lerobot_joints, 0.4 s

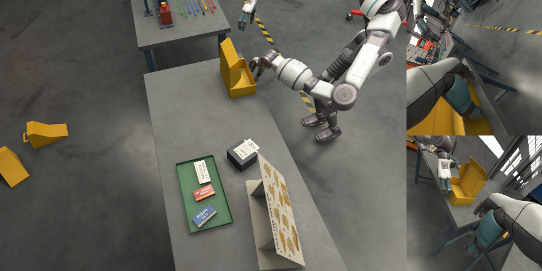R joints 83 86 -72 122 86 -33 -7, 602 -341 969, 14 11 -98, 75 64 18, 100, tips 21 -2 153, 30 118 155, 6 118 154. L joints 75 39 -66 106 72 -55 -49, 665 3 838, 34 -5 -94, 14 99 0, 90, tips 21 -3 153, 30 -113 155, 6 -113 154. Torso joints 469. Base. Camera 1192 1320 2149, -7 -58 -81, -97 22 -8
{"right_j1.pos": 83.3, "right_j2.pos": 85.6, "right_j3.pos": -72.0, "right_j4.pos": 121.9, "right_j5.pos": 85.9, "right_j6.pos": -33.3, "right_j7.pos": -7.0, "right_grip.pos": 84, "right_thumb_x.pos": 21.5, "right_thumb_y.pos": -2.0, "right_thumb_z.pos": 152.9, "right_index_x.pos": 30.1, "right_index_y.pos": 117.8, "right_index_z.pos": 154.8, "right_middle_x.pos": 5.8, "right_middle_y.pos": 118.1, "right_middle_z.pos": 154.5, "left_j1.pos": 74.7, "left_j2.pos": 39.2, "left_j3.pos": -66.2, "left_j4.pos": 106.1, "left_j5.pos": 72.2, "left_j6.pos": -54.7, "left_j7.pos": -48.7, "left_grip.pos": 75, "left_thumb_x.pos": 21.4, "left_thumb_y.pos": -3.0, "left_thumb_z.pos": 152.9, "left_index_x.pos": 30.0, "left_index_y.pos": -112.8, "left_index_z.pos": 154.6, "left_middle_x.pos": 5.7, "left_middle_y.pos": -113.2, "left_middle_z.pos": 154.4, "t1.pos": 468.8, "forward.pos": 0.0, "left.pos": 0.0, "turn_left.pos": 0.0}

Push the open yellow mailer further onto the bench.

{"right_j1.pos": 83.3, "right_j2.pos": 85.6, "right_j3.pos": -72.0, "right_j4.pos": 121.9, "right_j5.pos": 86.0, "right_j6.pos": -33.3, "right_j7.pos": -7.0, "right_grip.pos": 83, "right_thumb_x.pos": 21.7, "right_thumb_y.pos": -1.9, "right_thumb_z.pos": 152.9, "right_index_x.pos": 30.2, "right_index_y.pos": 117.6, "right_index_z.pos": 154.9, "right_middle_x.pos": 5.9, "right_middle_y.pos": 117.5, "right_middle_z.pos": 154.5, "left_j1.pos": 74.7, "left_j2.pos": 39.2, "left_j3.pos": -66.2, "left_j4.pos": 106.0, "left_j5.pos": 72.3, "left_j6.pos": -54.7, "left_j7.pos": -48.7, "left_grip.pos": 76, "left_thumb_x.pos": 21.2, "left_thumb_y.pos": -2.9, "left_thumb_z.pos": 152.9, "left_index_x.pos": 30.0, "left_index_y.pos": -113.0, "left_index_z.pos": 154.6, "left_middle_x.pos": 5.6, "left_middle_y.pos": -113.8, "left_middle_z.pos": 154.4, "t1.pos": 468.8, "forward.pos": 13.4, "left.pos": 0.0, "turn_left.pos": 0.0}
